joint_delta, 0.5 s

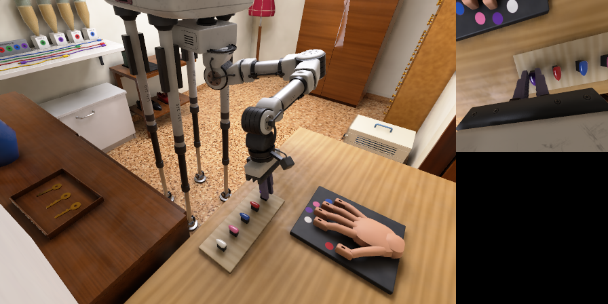R joints -22 105 93 109 92 83 -93, 694 -252 843, 26 2 -97, 10 -99 0, 14. Torso joints 525. Base. Camera 926 -665 1353, -54 57 -62, 72 70 2

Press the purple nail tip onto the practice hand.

R483517473433469517583486 B500500500
